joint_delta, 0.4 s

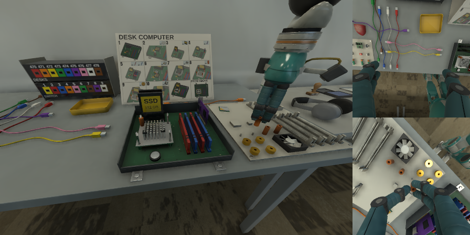R joints 88 76 -88 114 89 -70 -78, 425 -271 73, 1 0 -100, -70 71 0, 2, tips 0 -10 145, 12 8 147, -12 10 147. L joints 99 77 -62 80 -81 107 -62, 511 371 313, 0 1 -100, 0 -100 -1, 126, tips 0 75 145, 12 -74 147, -12 -74 147. Torso joints 467. Base. Head -8 33. Camera 195 -13 235, 83 -12 -54, -14 -99 0

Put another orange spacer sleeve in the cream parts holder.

R484493495494482514503499t500501499i500500499m500499500 B500500500
